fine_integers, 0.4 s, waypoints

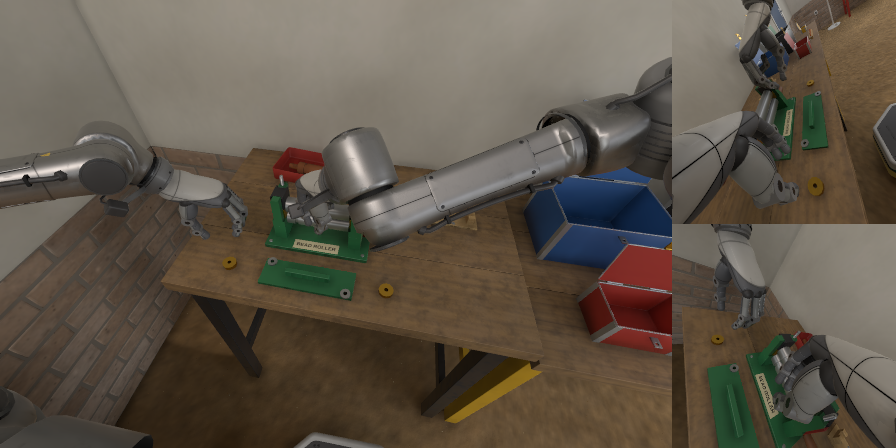R 506 115 154, 0 0 -100, 79 61 0, 12, tips 17 39 132, 25 68 135, 7 66 133, -11 43 70. L 490 315 115, 0 0 -100, -44 90 0, 44, tips 14 -21 134, 25 -80 136, 7 -81 135, -11 -82 132. Base. Head 9 47. Camera 133 15 577, 66 11 -74, 16 -99 0
50632,11539,15367,-13874,-28164,-60,1189,1681,3884,13212,2494,6755,13463,671,6629,13350,-1066,4328,7000,48980,31544,11465,-7091,30585,26,4363,1367,-2077,13420,2469,-8048,13556,685,-8072,13525,-1098,-8157,13152,0,0,0,1636,8282

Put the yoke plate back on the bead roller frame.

48292,13421,9915,-19779,-24405,-10,2343,1554,3086,13453,2559,7044,13558,683,7083,13544,-1064,4351,7145,48199,32155,5698,-9750,29877,-115,4355,1376,-2035,13419,2449,-8035,13554,683,-8078,13522,-1096,-8167,13152,6,12,3,1640,8282
